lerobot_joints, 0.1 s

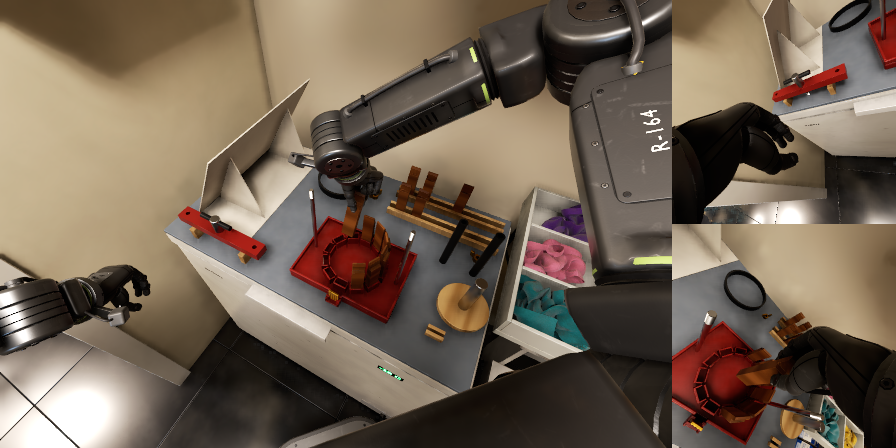R joints 113 28 -132 107 79 -75 120, 501 -175 262, -20 2 -98, 70 -70 -16, 9, tips 13 29 105, 20 51 105, 5 51 105, -8 36 47, -18 35 43. L joints 92 71 -124 124 32 -44 72, 452 261 193, 0 0 -100, -98 18 0, 14, tips 12 -26 104, 20 -53 105, 6 -53 106, -9 -33 56, -18 -33 50. Torso joints 908. Base. Head -17 52. Camera 126 -20 721, 58 -18 -79, -29 -96 0
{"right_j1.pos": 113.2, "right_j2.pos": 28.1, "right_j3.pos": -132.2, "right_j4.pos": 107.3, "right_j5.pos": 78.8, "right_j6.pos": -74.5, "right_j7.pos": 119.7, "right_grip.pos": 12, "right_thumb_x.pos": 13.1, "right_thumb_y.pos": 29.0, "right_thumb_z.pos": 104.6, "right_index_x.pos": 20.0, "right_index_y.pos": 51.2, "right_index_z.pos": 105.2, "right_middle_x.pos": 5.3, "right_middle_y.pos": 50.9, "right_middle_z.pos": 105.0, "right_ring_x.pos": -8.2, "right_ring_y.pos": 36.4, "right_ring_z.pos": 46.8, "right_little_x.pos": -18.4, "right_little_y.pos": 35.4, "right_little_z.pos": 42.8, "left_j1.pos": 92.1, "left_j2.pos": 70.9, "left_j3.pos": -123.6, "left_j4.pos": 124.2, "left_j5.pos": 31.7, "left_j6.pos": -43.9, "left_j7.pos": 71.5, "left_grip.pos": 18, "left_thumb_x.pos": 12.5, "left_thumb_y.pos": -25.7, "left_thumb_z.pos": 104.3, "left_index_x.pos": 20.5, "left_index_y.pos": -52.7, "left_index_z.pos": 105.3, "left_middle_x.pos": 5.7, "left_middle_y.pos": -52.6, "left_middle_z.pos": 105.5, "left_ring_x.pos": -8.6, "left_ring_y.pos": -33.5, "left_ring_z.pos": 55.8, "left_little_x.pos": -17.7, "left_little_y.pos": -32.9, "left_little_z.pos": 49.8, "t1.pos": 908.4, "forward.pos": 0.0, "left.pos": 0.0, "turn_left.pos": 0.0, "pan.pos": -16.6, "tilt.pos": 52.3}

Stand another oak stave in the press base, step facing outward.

{"right_j1.pos": 109.3, "right_j2.pos": 17.5, "right_j3.pos": -136.3, "right_j4.pos": 108.8, "right_j5.pos": 76.4, "right_j6.pos": -75.1, "right_j7.pos": 132.6, "right_grip.pos": 0, "right_thumb_x.pos": 14.0, "right_thumb_y.pos": 41.7, "right_thumb_z.pos": 100.5, "right_index_x.pos": 19.2, "right_index_y.pos": 45.4, "right_index_z.pos": 103.6, "right_middle_x.pos": 4.9, "right_middle_y.pos": 44.0, "right_middle_z.pos": 102.0, "right_ring_x.pos": -8.3, "right_ring_y.pos": 36.5, "right_ring_z.pos": 46.5, "right_little_x.pos": -18.2, "right_little_y.pos": 35.4, "right_little_z.pos": 42.8, "left_j1.pos": 92.1, "left_j2.pos": 70.9, "left_j3.pos": -123.6, "left_j4.pos": 124.2, "left_j5.pos": 31.7, "left_j6.pos": -43.8, "left_j7.pos": 71.5, "left_grip.pos": 18, "left_thumb_x.pos": 12.1, "left_thumb_y.pos": -24.9, "left_thumb_z.pos": 104.8, "left_index_x.pos": 20.4, "left_index_y.pos": -52.7, "left_index_z.pos": 105.3, "left_middle_x.pos": 5.8, "left_middle_y.pos": -52.5, "left_middle_z.pos": 105.5, "left_ring_x.pos": -8.7, "left_ring_y.pos": -33.4, "left_ring_z.pos": 55.8, "left_little_x.pos": -17.4, "left_little_y.pos": -33.0, "left_little_z.pos": 49.9, "t1.pos": 908.3, "forward.pos": -0.1, "left.pos": 0.0, "turn_left.pos": 0.0, "pan.pos": -16.5, "tilt.pos": 52.3}
